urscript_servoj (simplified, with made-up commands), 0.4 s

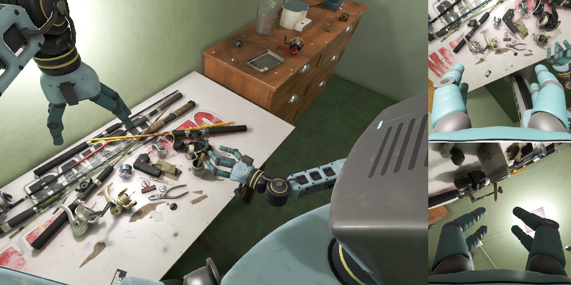R joints 42 42 -90 124 -44 -54 28, 460 7 120, 86 50 -11, -41 81 42, 42, tips 19 -29 131, 19 29 131, -19 29 131, -19 -29 131. L joints -22 136 41 91 -48 97 -61, 443 289 387, 0 0 -100, 0 -100 0, 112, tips 19 66 131, 19 -66 131, -19 -66 131, -19 66 131. Torso joints 595. Camera 60 190 734, 58 -25 -78, -36 -93 3
right: servoj([0.7372, 0.7388, -1.5702, 2.1603, -0.7733, -0.9382, 0.4910])
right: rq_move(159)
right: set_thumb([0.019, -0.029, 0.131])
right: set_index([0.019, 0.029, 0.131])
right: set_middle([-0.019, 0.029, 0.131])
right: set_ring([-0.019, -0.029, 0.131])
left: servoj([-0.3815, 2.3728, 0.7092, 1.5815, -0.8309, 1.7016, -1.0702])
left: rq_move(0)
left: set_thumb([0.019, 0.066, 0.131])
left: set_index([0.019, -0.066, 0.131])
left: set_middle([-0.019, -0.066, 0.131])
left: set_ring([-0.019, 0.066, 0.131])
set_torso([0.595])

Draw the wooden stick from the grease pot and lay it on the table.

right: servoj([0.6977, 0.6318, -1.5790, 2.1167, -0.7734, -1.0926, 0.4076])
right: set_index([0.019, 0.030, 0.131])
right: set_middle([-0.019, 0.030, 0.131])
right: set_ring([-0.019, -0.030, 0.131])
